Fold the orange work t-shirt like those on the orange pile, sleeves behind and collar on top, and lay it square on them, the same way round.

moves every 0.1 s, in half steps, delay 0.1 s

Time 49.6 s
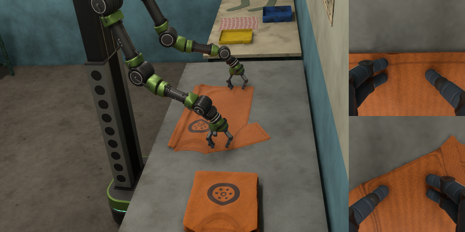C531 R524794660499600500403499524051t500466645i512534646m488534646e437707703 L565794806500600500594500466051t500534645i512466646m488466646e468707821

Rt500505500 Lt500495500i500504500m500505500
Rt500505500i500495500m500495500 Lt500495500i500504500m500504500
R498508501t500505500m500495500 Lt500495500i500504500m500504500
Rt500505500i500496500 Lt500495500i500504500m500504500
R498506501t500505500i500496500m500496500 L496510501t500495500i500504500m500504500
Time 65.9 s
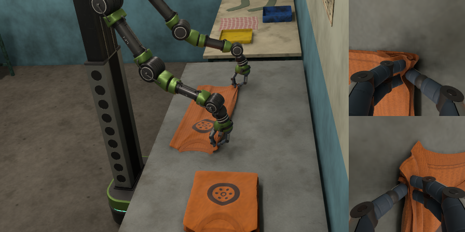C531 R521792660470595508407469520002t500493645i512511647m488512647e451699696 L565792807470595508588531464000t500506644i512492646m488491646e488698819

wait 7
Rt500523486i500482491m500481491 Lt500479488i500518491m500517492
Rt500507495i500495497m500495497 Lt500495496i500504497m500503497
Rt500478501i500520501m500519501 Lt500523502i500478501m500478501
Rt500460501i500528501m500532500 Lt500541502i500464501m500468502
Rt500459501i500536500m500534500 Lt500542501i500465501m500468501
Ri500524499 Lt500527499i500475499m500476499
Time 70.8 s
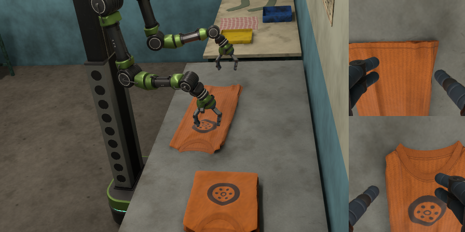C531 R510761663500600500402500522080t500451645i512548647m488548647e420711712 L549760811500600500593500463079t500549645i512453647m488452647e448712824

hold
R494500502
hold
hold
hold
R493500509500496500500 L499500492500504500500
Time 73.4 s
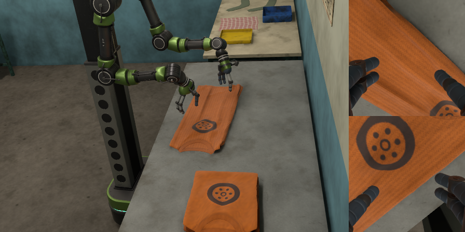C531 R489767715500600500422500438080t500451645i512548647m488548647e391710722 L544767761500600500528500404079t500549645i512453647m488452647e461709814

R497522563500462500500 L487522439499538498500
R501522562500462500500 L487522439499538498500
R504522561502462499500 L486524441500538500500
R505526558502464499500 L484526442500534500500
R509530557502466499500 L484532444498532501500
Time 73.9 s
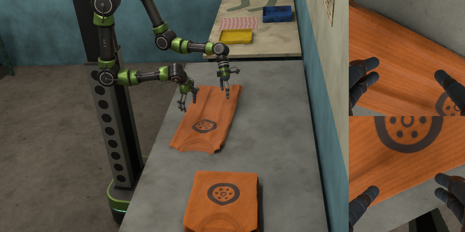C531 R490771727500600500440500420080t500451645i512548647m488548647e393711720 L542772749501600500503500400079t500549645i512453647m488452647e466706809

R509538557500468500500 L483538446498528501500
R511544556500470500500 L484544448498528501500
R511552556500472500500 L485550450500528500500
R515556554502472499500 L486554452500528500500
R513556549502474499500 L485552456500524500500
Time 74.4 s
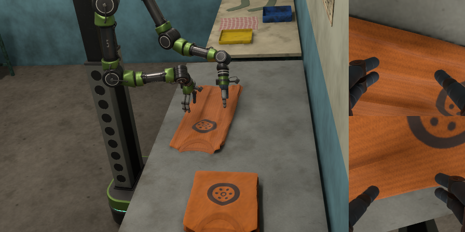C531 R492779738500600499458499409080t500451645i512548647m488548647e400712718 L539780739500600500483500401079t500549645i512453647m488452647e472703802

R512552542502476499500 L487548462500522500500
R509542533500482500500 L488538470500516500500
R508532527500486500500 L489530478500514500500
L493518488
R504510509
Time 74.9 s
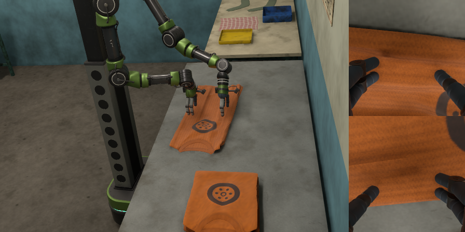C531 R495787744500600500470500405080t500451645i512548647m488548647e406712718 L537788733500600500472500404079t500549645i512453647m488452647e477699796

hold
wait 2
R498502501 L498502501
R498508501 L498508501
R498516501 L498514501
R498520501 L498520501
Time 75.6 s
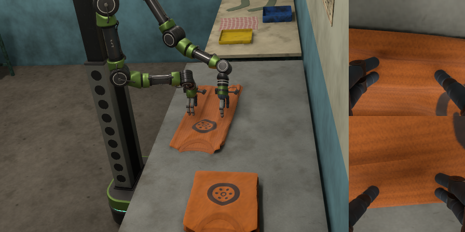C531 R495788745500600500471500404080t500451645i512548647m488548647e407712718 L537788732500600500471500404079t500549645i512453647m488452647e478698796

R497522499 L498520501
R498518501 L498518501
R498514501 L498510501
R498510501 L498504501
R498508501
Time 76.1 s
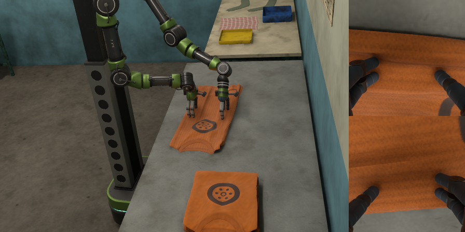C531 R495792745500600500471500404080t500451645i512548647m488548647e408712718 L537792732500600500471500404079t500549645i512453647m488452647e479697795

R498508501 L498502501
L498506501
hold
L498506501
R498504501
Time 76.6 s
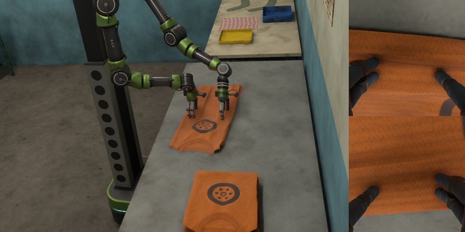C531 R495793745500600500471500404080t500451645i512548647m488548647e408712718 L537792732500600500471500404079t500549645i512453647m488452647e480697794

R498506501 L498504501
L498504501
R498506501t500501500
L498506501
R498506501
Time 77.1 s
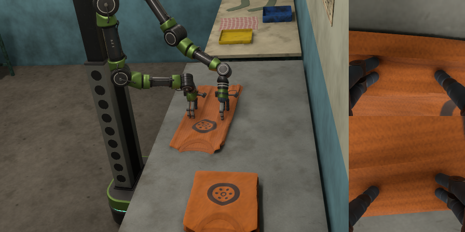C531 R495793745500600500471500404080t500451645i512548647m488548646e408712718 L536793732500600500471500404079t500549645i512453647m488452647e480696794

hold
L500504500
Li500499500
hold
L498504501
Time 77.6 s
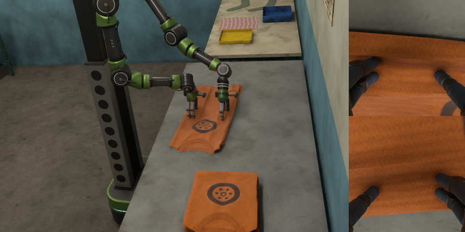C531 R495793745500600499471499404080t500451645i512548646m488548647e408712718 L537793732500600500471500404079t500549645i512453647m488452646e481696794

hold
Ri500499500m500499501
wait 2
Rt500502500i500498500m500498500 Lt500498500i500501499m500502500
Rt500505500i500495500m500496500 Lt500495500i500505500m500505500
R497508499 L498506501
Rt500505500i500495500m500495500 Lt500495500i500506500m500505500
R498506501t500505500i500495500m500495500 Lt500495500i500505500m500505500
R498506501t500505500i500495500m500495500 L498508501498500501500t500495500i500505500m500505500
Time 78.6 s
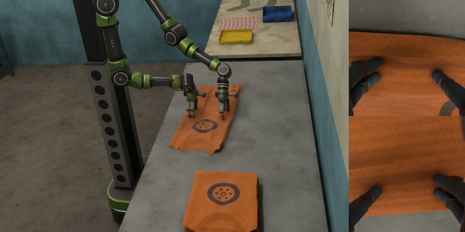C531 R495793745500600499471499404072t500456645i512544646m488545647e408712718 L537793732500600500471500404070t500544645i512457646m488456646e481696794

Rt500505500i500495500m500495500 Lt500495500i500505500m500505500
Rt500505500i500495500m500495500 Lt500495500i500505500m500505500
Rt500505500i500495500m500495500 L497506503t500495500i500505500m500505500
R497508499t500505500i500495500m500495500 Lt500495500i500505500m500505500
Rt500505500i500495500m500495500 Lt500495500i500505501m500505501
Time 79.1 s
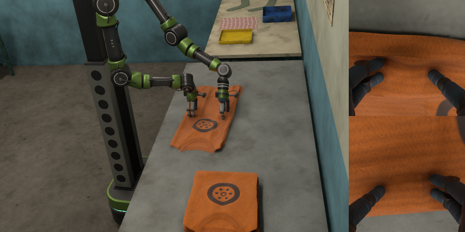C531 R495793745500600500471500404062t500461645i512540646m488540646e408712718 L537793732500600500471500404060t500538645i512461646m488461646e481696794

Rt500505500i500495500m500495500 Lt500495500i500505501m500505501
R498506501t500505500i500495500m500495500 Lt500495500i500505500m500505500
Rt500505500m500495500 L496508501t500495500i500505500m500505500
Rt500505500i500495500m500495500 Lt500495500i500505500m500505500
Rt500505500m500495500 L496506501t500495500i500505500m500505500
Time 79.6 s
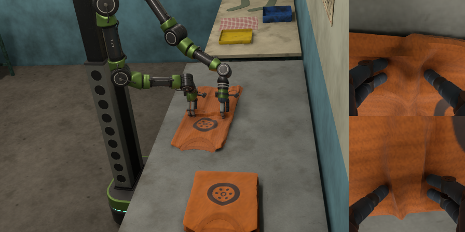C531 R495793745500600500471500404052t500466645i512535646m488535646e408712718 L537793732500600500471500404049t500532646i512466646m488465646e481696794

Ri500496500 Lt500495500i500505500m500505500
R497508499t500505500i500496500m500495500 Lt500495500i500505500
Ri500496500 Lt500495500i500505500m500504500
Rt500504500i500496500m500496500 Lt500495500m500504500
R497506499t500504500i500496500m500496500 Lt500495500i500505500m500504500
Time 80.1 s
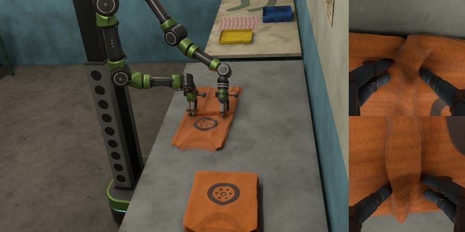C531 R495793745500600500471500404042t500471645i512530646m488530646e408712718 L537793732500600500471500404038t500526646i512471646m488470646e481696794

Rt500504500m500496500 L496508501t500495500m500504500
Rt500504500i500496500m500496500 Lt500495500i500504500m500504500
Rt500504500m500496500 Lt500495500i500504501m500504501
R498508501t500504500i500496500m500496500 Lt500495500i500504501m500504501
Rt500504501i500496501m500496501 L497506503t500495500i500505500m500504500
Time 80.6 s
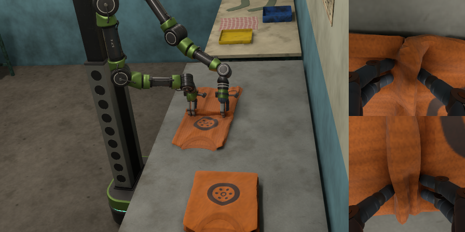C531 R495793745500600500471500404033t500476645i512526646m488526646e408712718 L537793732500600500471500404027t500520646i512475647m488475647e481696794

Rt500504501m500496501 Lt500494500i500505500m500505500
Rt500504500i500496500m500496500 Lt500494500i500506500m500505500
R497508499t500506500i500495500m500495500 Lt500494500i500505500m500505500
Rt500506500i500495500m500494500 Lt500494500i500505500m500505500
Ri500495500 Lt500494500i500506500m500505500
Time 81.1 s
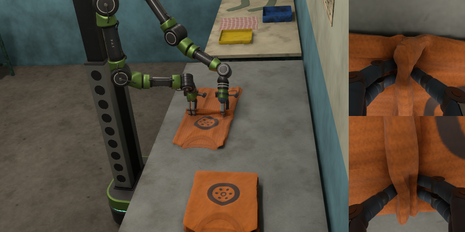C531 R495793745500600500471500404022t500482646i512521646m488521647e408712718 L537793732500600500471500404015t500513646i512481647m488481647e481696794

R497506499t500505500i500495500m500495500 Lt500494500m500505500
Rt500506500i500495500m500494500 Lt500493500i500506500m500505500
R497508499i500495500 Lt500498499i500506499m500506500
Rt500501500i500495500m500494500 Li500507499m500506500
Ri500494499m500493499 Lt500500499i500507499m500507499
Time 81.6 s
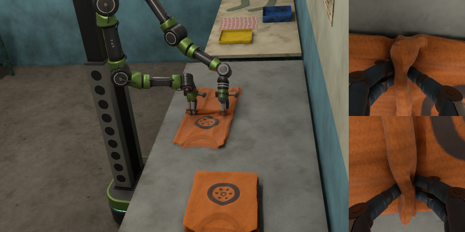C531 R495793745500600500471500404014t500485646i512516647m488517647e408712718 L537793732500600499471500404007t500509646i512485647m488485647e481696794

Rt500500499i500494499m500493499 Lm500507499
Ri500494499m500493499 Li500506499m500507499
R498506501i500494500m500496500 L496506501t500496499i500503499m500503499
Rm500499500 Lt500486494i500510496m500510496
R498508501i500494499m500499499 Lt500477488i500517492m500517492
Ri500497498m500496498 Lt500473484i500521490m500521490
Rt500512495i500490496m500489496
R496506501t500521490i500483492m500482493 Lt500475485i500520491
